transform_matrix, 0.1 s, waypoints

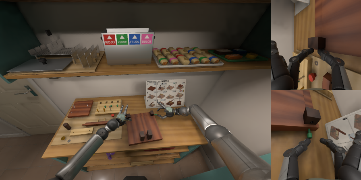R 659 -229 45, 36 73 -58, 86 -1 51, 26, tips 0 -25 146, 23 103 129, 0 19 146, -23 101 131. L 599 87 67, 69 -28 -67, -70 -4 -71, 9, tips 0 14 146, 23 -102 129, 0 -13 147, -23 -99 133. Base. Head 0 41. Camera 139 -1 797, 75 0 -66, 0 -100 0
right matrix: -0.370 0.858 0.357 0.659 0.684 -0.008 0.730 -0.229 0.629 0.514 -0.584 0.045; gripper: 0.026; thumb: 0.000 -0.025 0.146; index: 0.023 0.103 0.129; middle: 0.000 0.019 0.146; ring: -0.023 0.101 0.131
left matrix: -0.169 -0.703 0.691 0.599 -0.959 -0.044 -0.280 0.087 0.227 -0.710 -0.667 0.067; gripper: 0.009; thumb: 0.000 0.014 0.146; index: 0.023 -0.102 0.129; middle: 0.000 -0.013 0.147; ring: -0.023 -0.099 0.133
base: 0.000 0.000 0.000
head: -0.001 0.717

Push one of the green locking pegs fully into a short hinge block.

right matrix: -0.369 0.860 0.353 0.659 0.675 -0.013 0.738 -0.228 0.639 0.510 -0.576 0.045; gripper: 0.022; thumb: 0.000 -0.021 0.145; index: 0.023 0.102 0.130; ring: -0.023 0.102 0.129
left matrix: -0.170 -0.703 0.691 0.599 -0.959 -0.044 -0.280 0.086 0.228 -0.710 -0.667 0.066; gripper: 0.013; thumb: 0.000 0.015 0.146; index: 0.023 -0.103 0.129; middle: 0.000 -0.015 0.148; ring: -0.023 -0.104 0.128
head: -0.006 0.718
